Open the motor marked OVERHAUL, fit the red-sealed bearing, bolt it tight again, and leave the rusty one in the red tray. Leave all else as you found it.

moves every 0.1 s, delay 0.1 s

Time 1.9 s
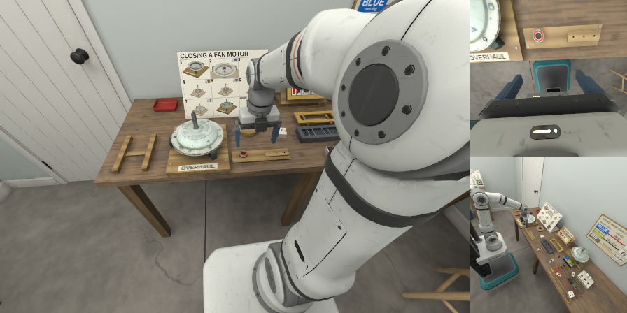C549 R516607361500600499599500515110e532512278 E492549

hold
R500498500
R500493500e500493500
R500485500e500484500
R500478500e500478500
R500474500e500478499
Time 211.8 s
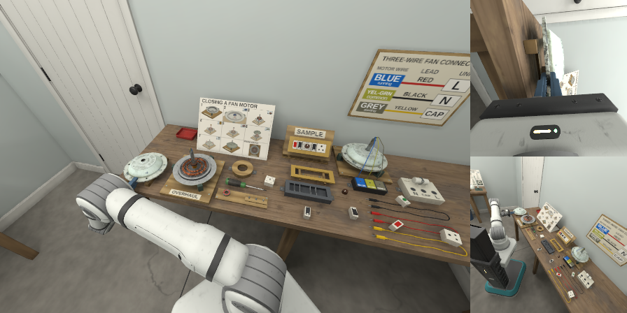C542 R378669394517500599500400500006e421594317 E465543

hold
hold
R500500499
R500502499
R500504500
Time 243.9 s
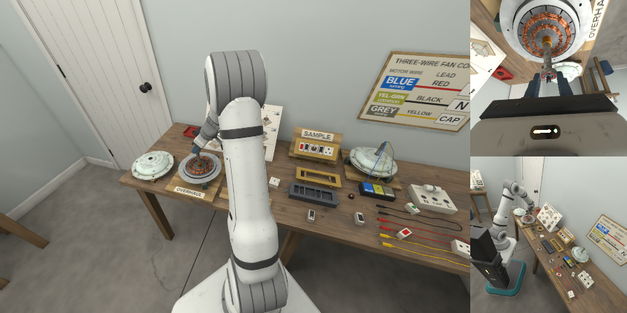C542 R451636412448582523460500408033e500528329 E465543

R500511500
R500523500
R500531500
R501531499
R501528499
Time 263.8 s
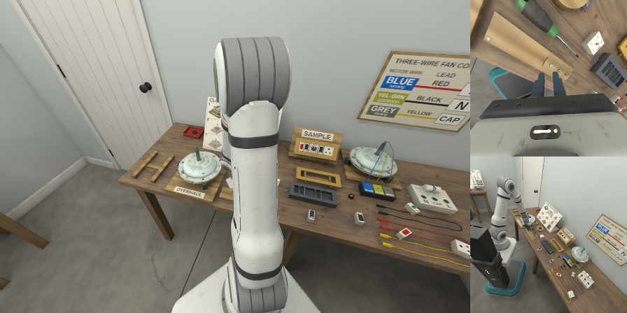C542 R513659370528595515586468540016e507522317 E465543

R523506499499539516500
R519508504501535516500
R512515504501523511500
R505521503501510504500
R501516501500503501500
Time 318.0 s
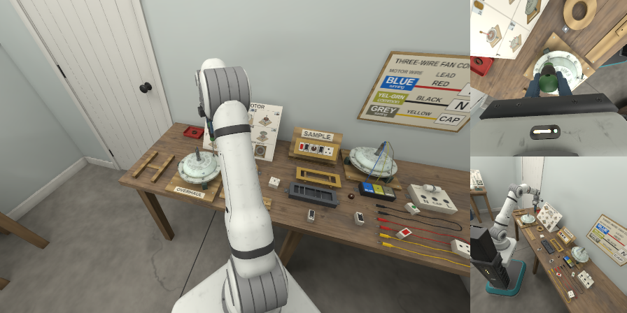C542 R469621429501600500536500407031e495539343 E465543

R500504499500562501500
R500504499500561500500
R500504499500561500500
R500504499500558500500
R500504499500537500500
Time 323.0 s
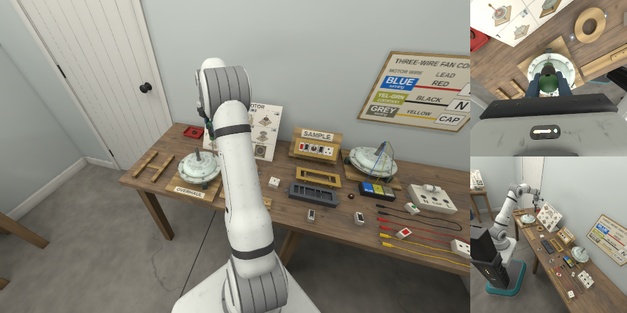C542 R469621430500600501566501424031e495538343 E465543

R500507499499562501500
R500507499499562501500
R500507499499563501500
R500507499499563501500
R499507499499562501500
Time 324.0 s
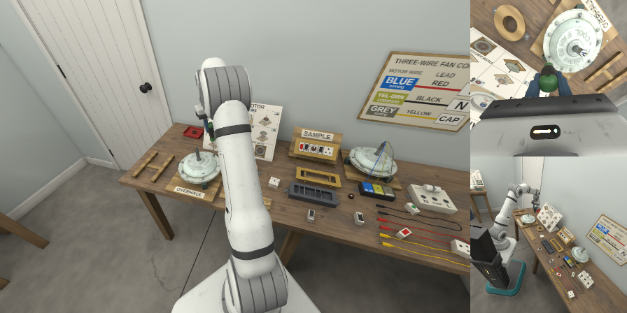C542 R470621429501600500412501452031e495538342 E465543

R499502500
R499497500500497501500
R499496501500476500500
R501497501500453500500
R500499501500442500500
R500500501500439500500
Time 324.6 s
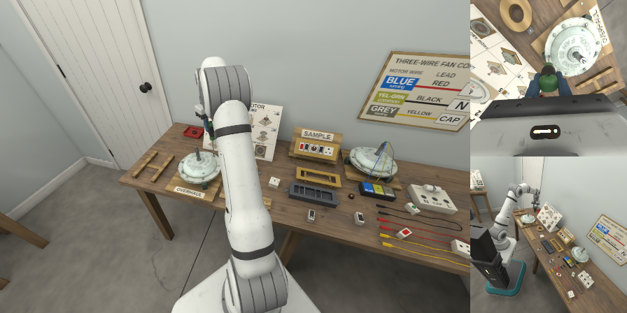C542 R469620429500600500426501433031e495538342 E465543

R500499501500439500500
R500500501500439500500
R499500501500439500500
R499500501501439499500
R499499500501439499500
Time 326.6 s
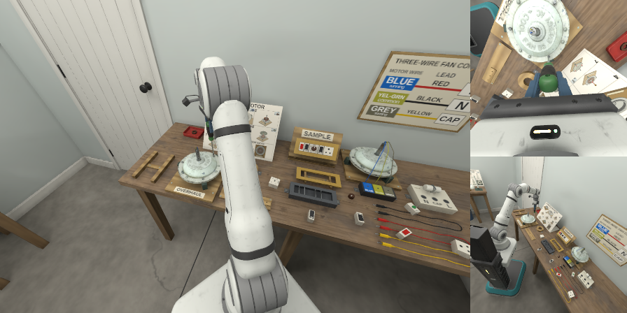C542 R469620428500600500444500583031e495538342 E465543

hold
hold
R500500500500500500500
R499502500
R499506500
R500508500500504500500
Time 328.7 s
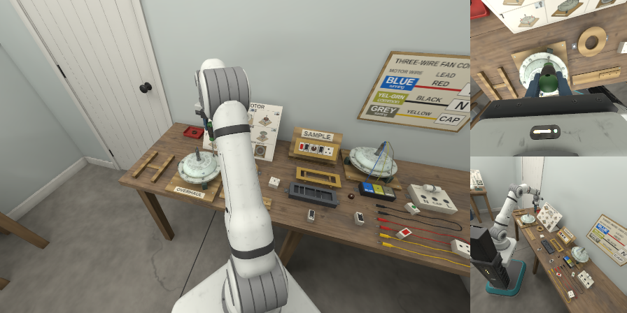C542 R469621429501600500592499460031e494539343 E465543

R500504500500562501500
R500504500500562501500
R501504500500562501500
R500504499500562501500
R500504499501562501500
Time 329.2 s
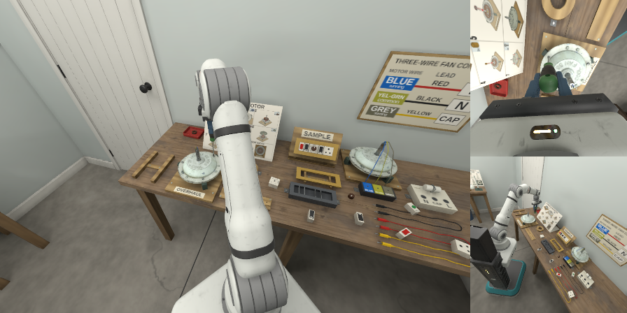C542 R469621429501600500503500400031e495539343 E465543

R500504499500561500500
R500504500500557500500
R500504500500537500500
hold
R500504500500503500500
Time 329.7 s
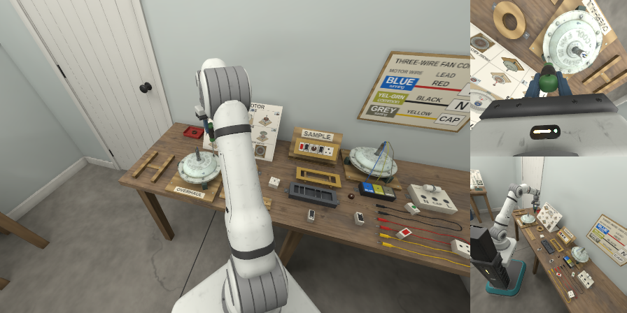C542 R469621429500600500413500450031e495538343 E465543

hold
hold
R500499500
R500495500500496500500
R500494501500475500500
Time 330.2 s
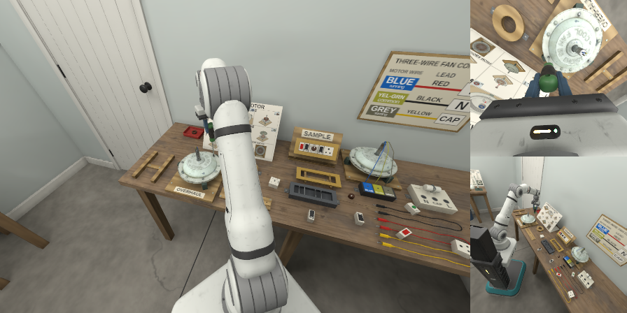C542 R469621428500600500412500452031e495538342 E465543

R501495501501452500500
R501499501501441500500
R500500501500440500500
R499500501500439499500
R499500501500439499500
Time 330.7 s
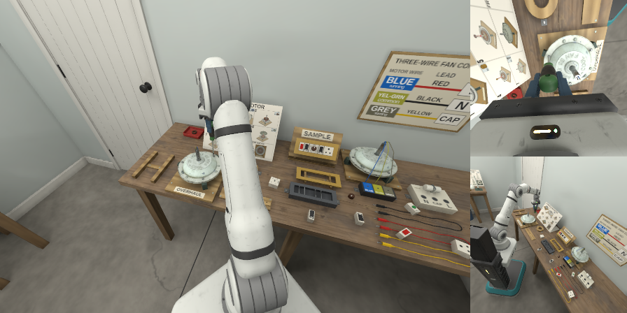C542 R469620429500600500483500401031e495538342 E465543

R499499501500439500500
R499499501500439500500
R499500500500439500500
R499500499500439500500
R499500499500439500500
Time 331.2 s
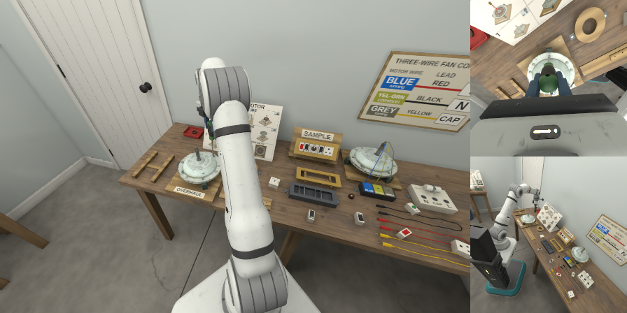C542 R469620429500600500581500442031e495539343 E465543

R499500500501439500500
R499500500501439500500
R499499499500439499500
R500499498500439499500
R500500498500438500500
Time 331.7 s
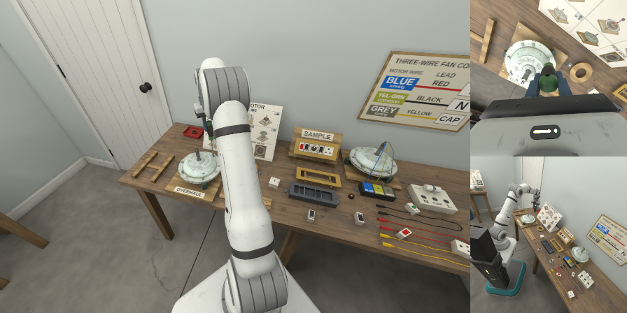C542 R468620429500600500593500538031e495539343 E465543

R500500498501438500500
R500500499501439500500
R500499499500439499500
R501499499500439499500
R501500499500439500500
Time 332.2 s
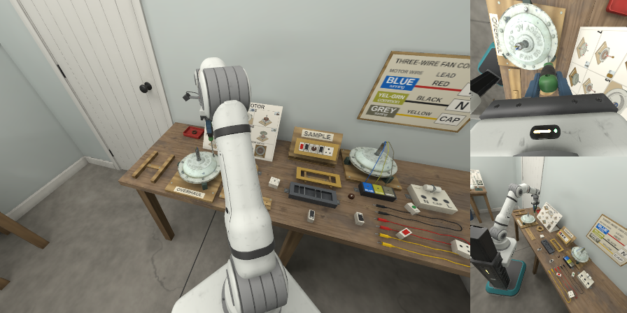C542 R468620428500600500506500600031e495538342 E465543

R501501499500443500500
R501504499500464500500
R501508500501490500500
R500506499500522500500
R499505500499548500500
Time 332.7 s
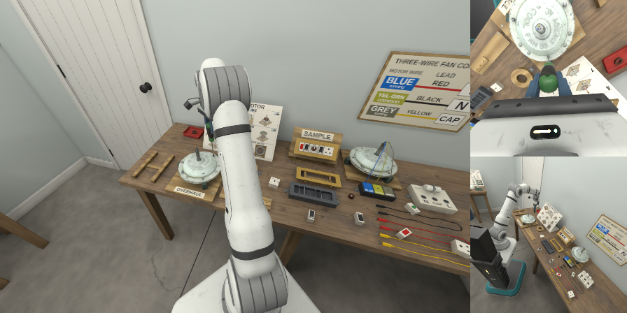C542 R469621428500600501439499579031e495538342 E465543

R499505501498560500500
R499504501499562501500
R500504500499562501500
R499504501499562501500
R499504501499562501500
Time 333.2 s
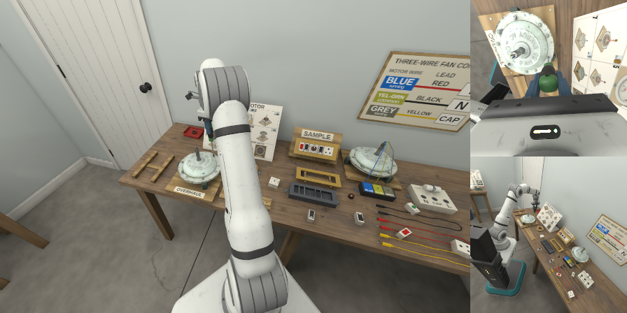C542 R468622429500600501540499592031e494538342 E465543

R499504501499563501500
R500504501499563502500
R500504500499562502500
R500504500500562502500
R500504500500562502500
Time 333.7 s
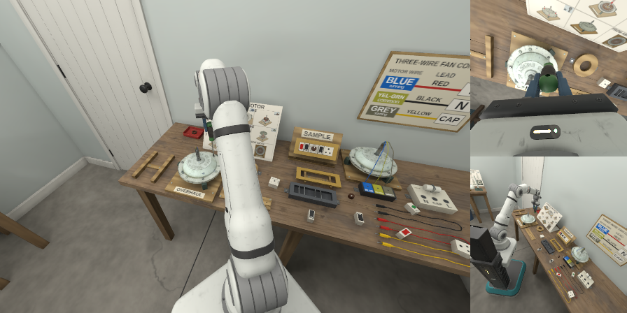C542 R469622429501600501600499504031e494539343 E465543

R500504501500562502500
R500504501500563502500
R500504500500563502500
R500504500500562502500
R500504500500562501500
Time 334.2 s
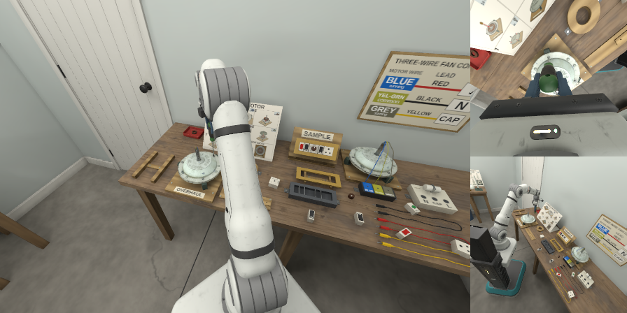C542 R469622429501600500547500412031e494539343 E465543

R500504500500562501500
R500504499501562501500
R500504499501563501500
R500504500500563501500
R500504500500558500500
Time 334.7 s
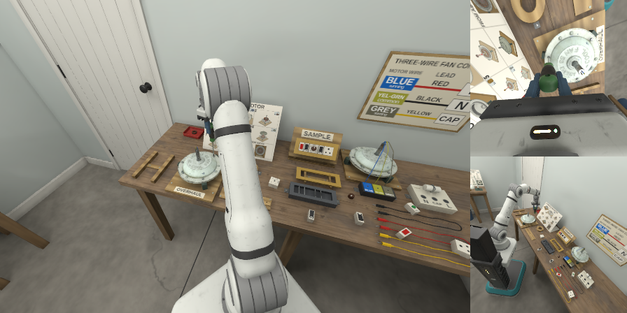C542 R469622429500600500441500420031e495538343 E465543

R500504500500537500500
R500504500500515500500
hold
hold
R500499500
R500494500500497500500
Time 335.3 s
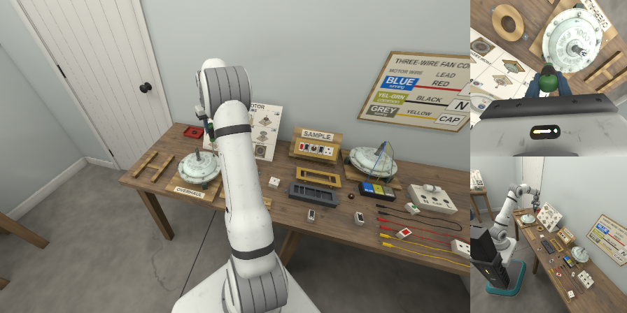C542 R469622428500600500412500452031e495538343 E465543

R500494501500476500500
R500496501501453500500
R500499501501441499500
R500499501500439499500
R500500501500439500500
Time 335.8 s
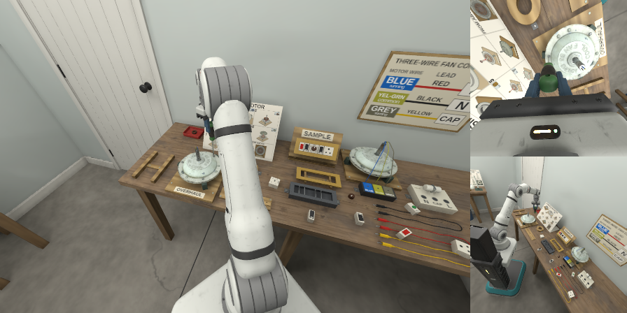C542 R469620429500600500451500413031e495538342 E465543

R500501501500439500500
R499500501500439500500
R499499500500439500500
R499500500500439500500
R499500500500439500500
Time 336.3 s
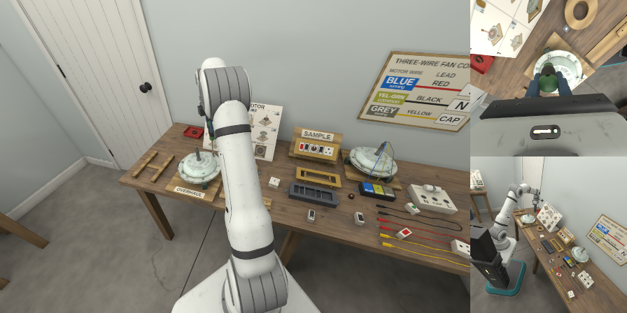C542 R469620429500600500558500418031e495538343 E465543

R499499500501438499500
R499499500501438499500
R499499499500439500500
R499500499500439500500
R500500499500439500500
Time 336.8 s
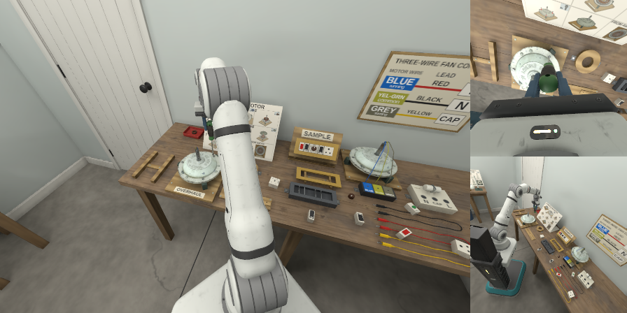C542 R468620429500600500599500517031e495538343 E465543

R500500498501439499500
R500500498501439499500
R500500498500439500500
R500499499500439500500
R501500499500439500500
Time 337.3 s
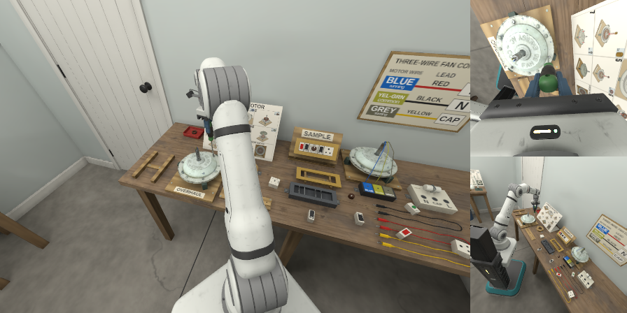C542 R468620428500600500538500592031e495538342 E465543

R501500499501439499500
R501501499501443499500
R501504499500463500500
R500507500500490500500
R500506500499523500500
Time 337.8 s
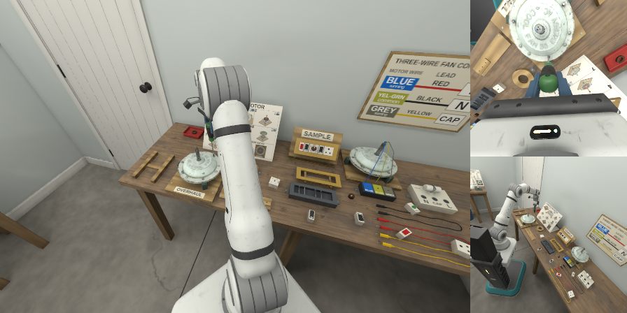C542 R469621428500600500438500579031e495538342 E465543

R499505500499548500500
R499505500499559501500
R499504500499562501500
R499504501498562501500
R499504501498562501500
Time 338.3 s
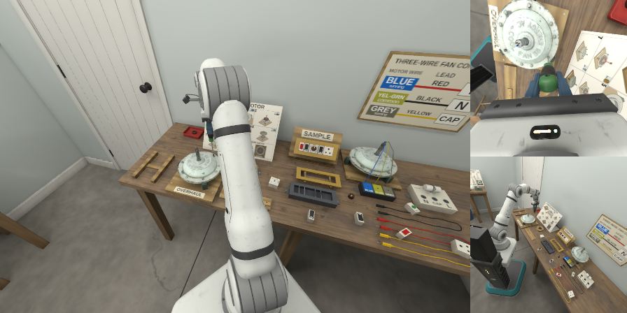C542 R468622429500600501507499600031e494538342 E465543

R500504500499562501500
R500504500499563501500
R500504501499563502500
R500504501499562502500
R500504500499562502500
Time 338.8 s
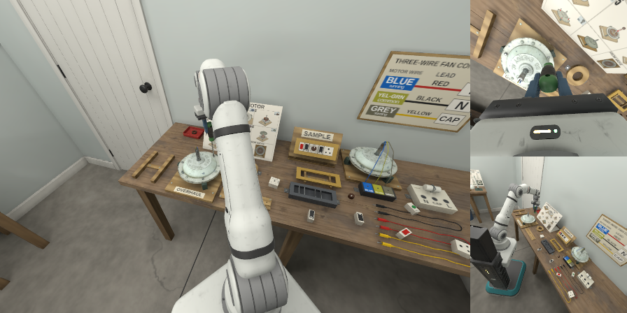C542 R468622429501600501588499547031e494539343 E465543

R500504500499562502500
R500504500500562502500
R500504500500562501500
R500504500500563501500
R500504500500563502500
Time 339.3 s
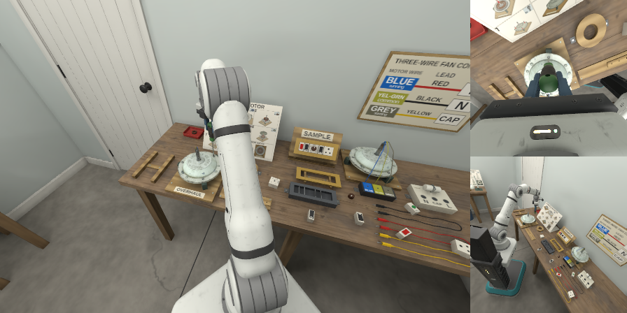C542 R469622429501600500574499432031e494539343 E465543

R500504500500562502500
R500504500500562501500
R499504500500562501500
R500504499501562501500
R500504499500563501500
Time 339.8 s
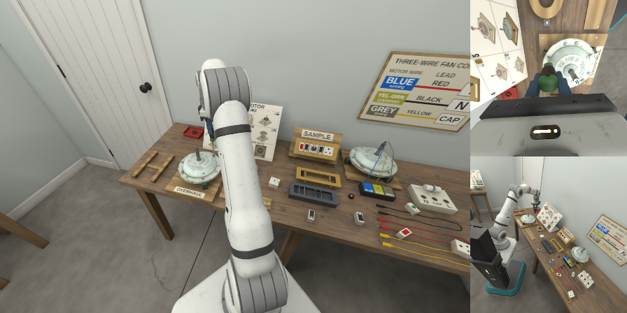C542 R469622429500600499471500404031e495539343 E465543

R499504500500559500500
R499504500500537500500
R500504500500515500500
hold
R500504501500501500500
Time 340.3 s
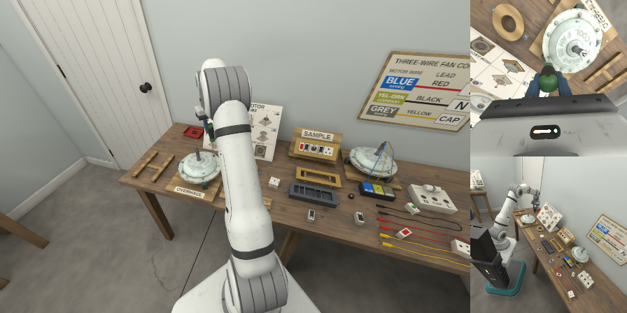C542 R469622428500600500412500452031e495538343 E465543

R500503500
R500499500
R500494501500496500500
R500493501500475500500
R501496501501453500500
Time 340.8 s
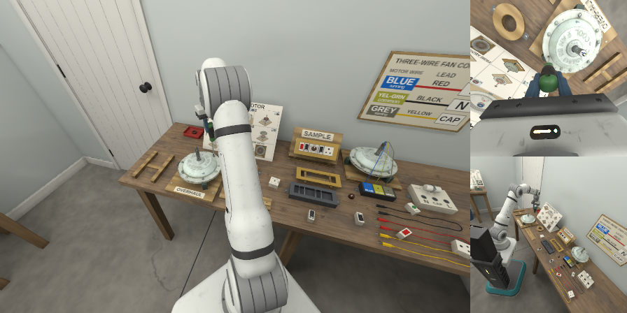C542 R469620428500600500415500447031e495538342 E465543

R501500501501442500500
R500500501500439499500
R499499501500439499500
R499499501500439500500
R499500501500439500500
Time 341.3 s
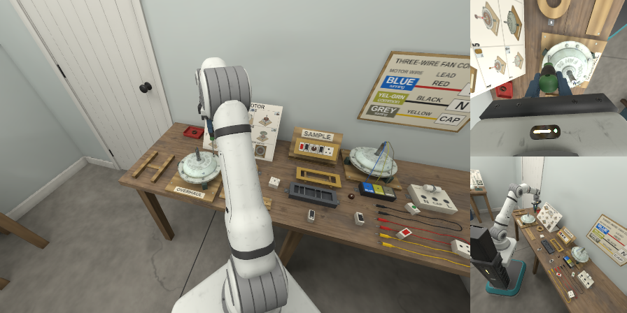C542 R469620429500600500494500400031e495538342 E465543

R499500500500439500500
R499500500500439500500
R499499500500439500500
R499499500501439500500
R499499499501439500500
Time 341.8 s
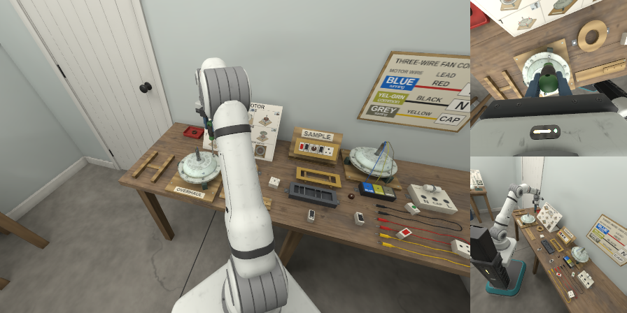C542 R469620429500600500587500451031e495539343 E465543

R499499499500439499500
R499500499500438499500
R499501499500438500500
R500499498500439500500
R501499498501439500500
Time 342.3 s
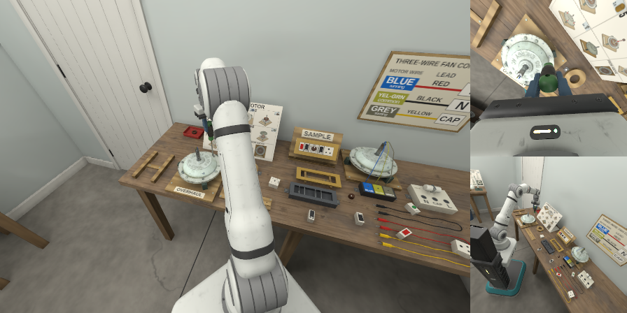C542 R468620429500600499574501567031e495538343 E465543

R500500499501439500500
R500500499501439499500
R501499499500439499500
R501499499500439500500
R501500499500443500500
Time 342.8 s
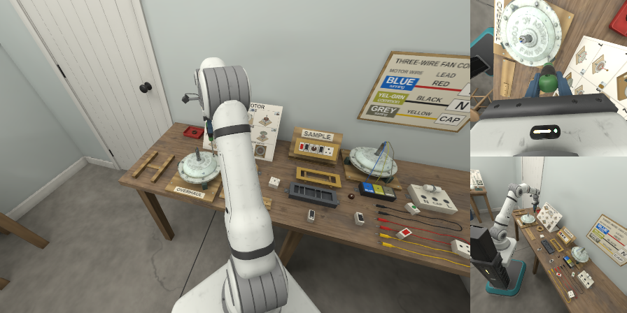C542 R469620428500600500472500596031e495538342 E465543

R501500499501464500500
R500499499500486500500
hold
R500500500500500500500
R500500500
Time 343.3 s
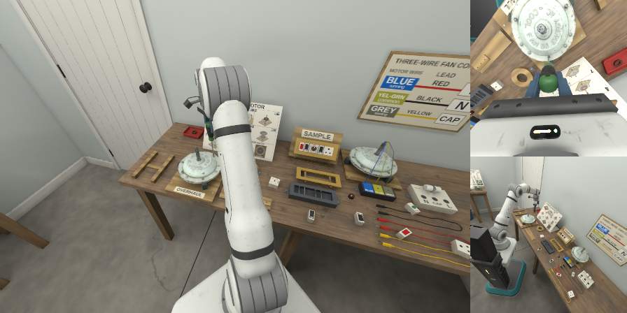C542 R469620428500600500434500575031e495538342 E465543

hold
R501500501
R501502501
R501506500
R500510500
R501508499
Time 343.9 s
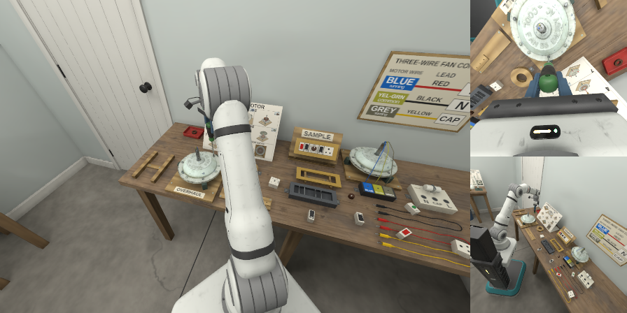C542 R469621428500600500434500575031e495538342 E465543

hold
R500507500
hold
R500507500499504499500
R500507500499524500500
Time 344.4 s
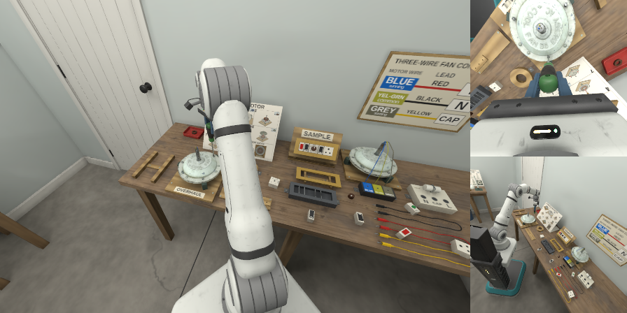C542 R469622429499600501434499575031e495538342 E465543

R500507501499547500500
R499507501499559500500
R499506501499562500500
R499506501499562500500
R500506501499562501500
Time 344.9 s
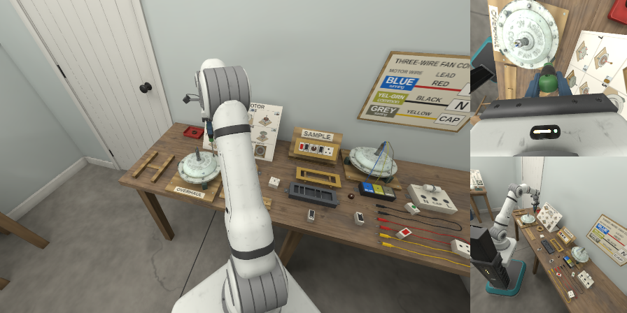C542 R468622429500600501507499600031e494538343 E465543

R500506501499561501500
R500506501499561501500
R500506501499562501500
R500506501499562501500
R500506501500562501500
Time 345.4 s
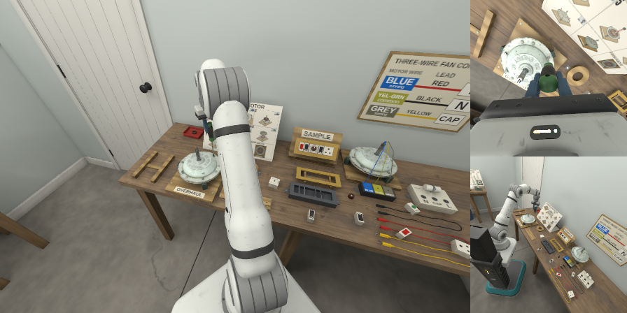C542 R469622429501600500593499537031e494539343 E465543

R500506501500562501500
R500506501500562501500
R501506501500562501500
R501506501500562501500
R501506500501563501500
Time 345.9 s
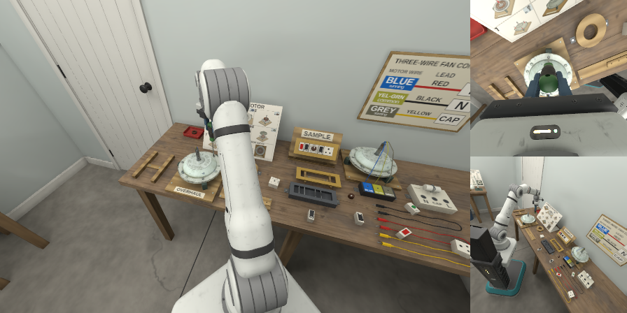C542 R469622430501600500574499433031e494539344 E465543

R500506500501563501500
R500506500501561501500
R500506501500547500500
R500506501500532500500
R500500501500500500500
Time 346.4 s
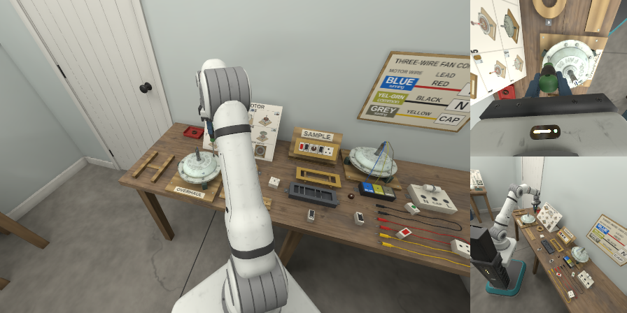C542 R470622429500600499482500402031e495539344 E465543

hold
hold
hold
hold
R500499500
R500493500
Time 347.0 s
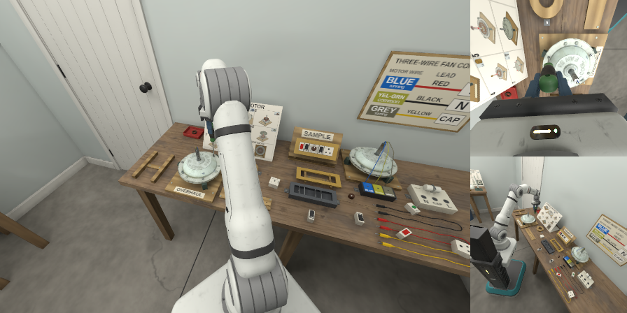C542 R470622429500600499482499402031e495539343 E465543

R500486500500498500500
R500486500500485500500
R499489500500470500500
R498490500501456500500
R496489501501447500500
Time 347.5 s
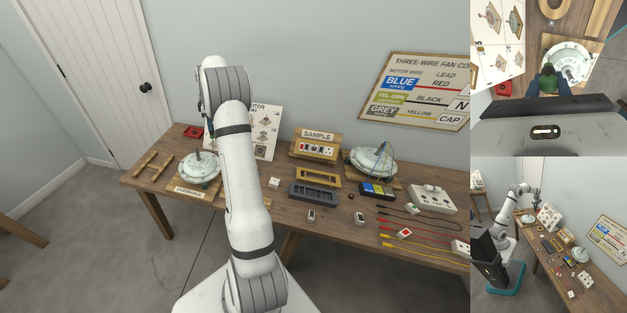C542 R469617429500600499504499400031e495538342 E465543

R492491502500442500500
R487494505500441500500
R483497506500441500500
R480498507500441500500
R479498507500441500500
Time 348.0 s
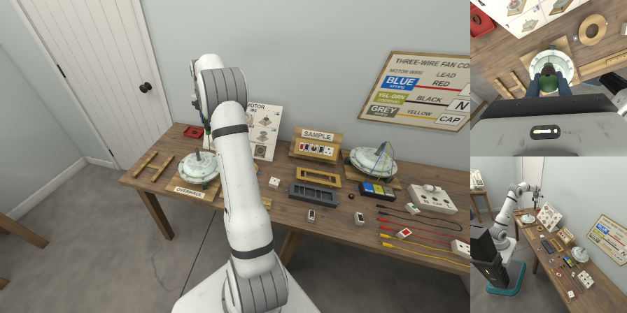C542 R465613430500600500582500443031e493539343 E465543

R478499507500441500500
R479498504501441500500
R479499501501440500500
R479498498501440500500
R479499495500441500500
